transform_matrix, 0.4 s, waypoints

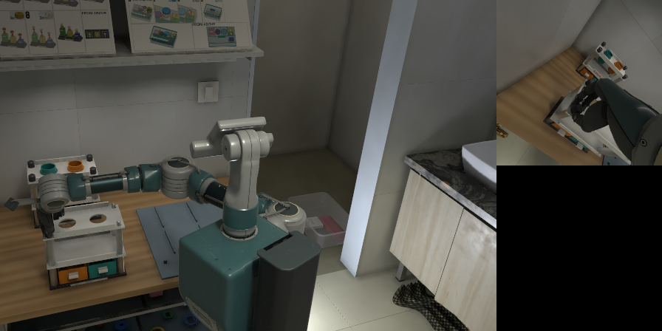R 639 180 206, 1 -1 -100, 97 -24 2, 10, tips 14 34 123, 23 60 125, 3 56 124, -10 43 56, -22 41 51. Base. Camera -563 638 1092, 61 -64 -47, -70 -72 7
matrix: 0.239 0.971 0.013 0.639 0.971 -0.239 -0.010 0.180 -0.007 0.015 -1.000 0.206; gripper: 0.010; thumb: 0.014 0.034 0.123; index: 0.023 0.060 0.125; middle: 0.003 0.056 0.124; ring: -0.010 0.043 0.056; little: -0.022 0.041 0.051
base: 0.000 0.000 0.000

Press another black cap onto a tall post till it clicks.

matrix: 0.241 0.970 0.011 0.639 0.970 -0.241 -0.010 0.179 -0.007 0.013 -1.000 0.206; gripper: 0.008; thumb: 0.013 0.033 0.123; index: 0.024 0.060 0.125; middle: 0.003 0.057 0.124; little: -0.021 0.041 0.051
